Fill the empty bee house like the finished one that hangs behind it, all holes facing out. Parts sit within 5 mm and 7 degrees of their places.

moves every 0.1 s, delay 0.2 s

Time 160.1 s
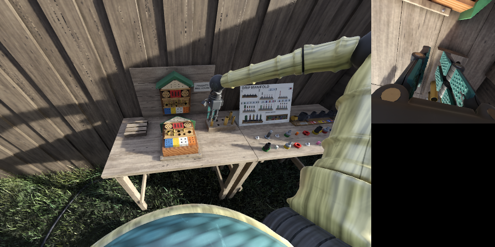C542 R545624403500600501488499599022e625514332

R550499519e523514486
R550499519e522514486
R549500518e520513487
R546501517501500499503e516512490
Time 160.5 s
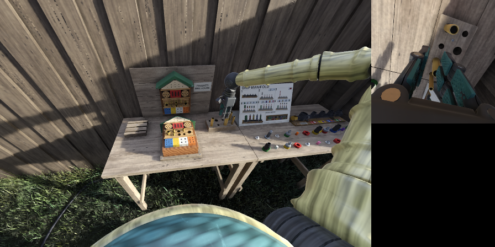C542 R570624412500600501488499599025e639522324

R536503513e511509493
R523505509e506507497
R510504504
hold
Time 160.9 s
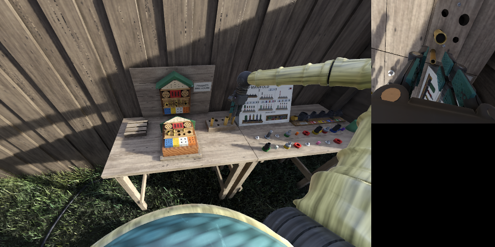C542 R586626417500600501488499599028e644526321

hold
hold
hold
hold
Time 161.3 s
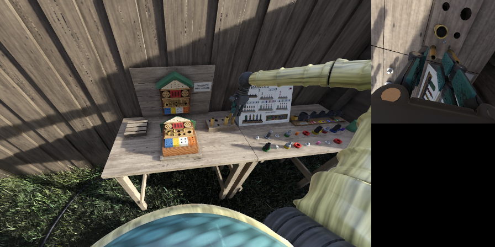C542 R587626418501600501488499599028e645527321

R499499500
R498499500
hold
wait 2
R500505499
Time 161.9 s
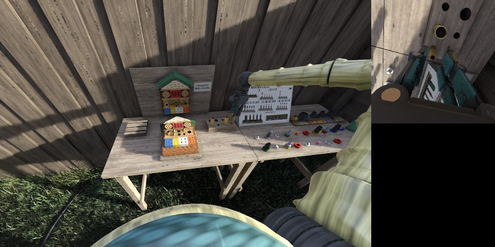C542 R587626418501600501488499599028e645526321

R500511499
R499515500
R499514500
R499513499
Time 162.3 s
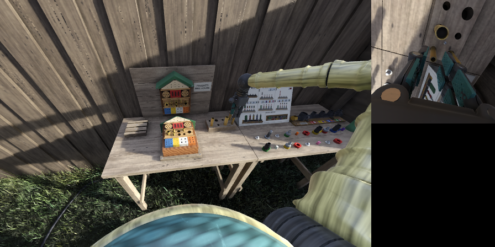C542 R587630418501600501488499599028e644527322

R499511499
R499507500
hold
hold
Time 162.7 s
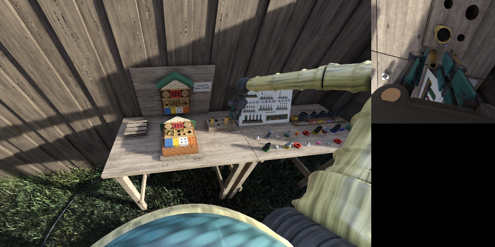C542 R587635418501600501488499599028e643528323

R500499499500500500472
hold
hold
hold
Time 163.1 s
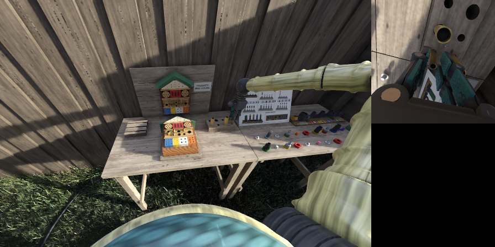C542 R587636418501600501488499599012e643529324

hold
hold
R499490500e503500497
R499478500e504497494
R499463499e504490490
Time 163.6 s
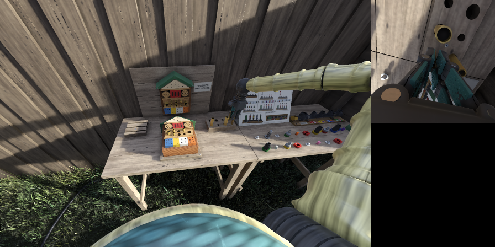C542 R587635418501600501488499599007e643529324

R498452499e503486488
R495448498e501485489
R489451495
R475464489
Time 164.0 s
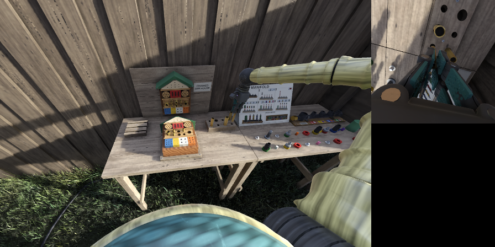C542 R587616418500600502488498599007e646524318

R460478483
R451490478e486484505
R450497477e485487508
R451500478e483487509
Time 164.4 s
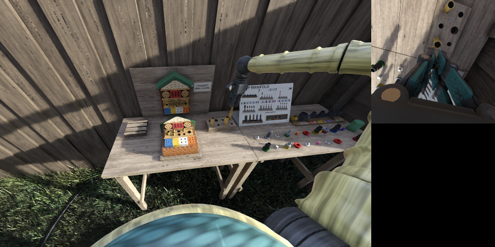C542 R572605411501600502488498599007e641515318

R451500478
R450501478
R449500477e476485512
R450500477e476487512
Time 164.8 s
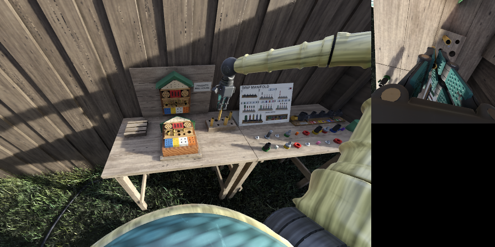C542 R553605403501600502488498599007e634510321

R451500478e474486512
R451500478e471485512
R450500478500500501500e468485512
R450500478e467486512
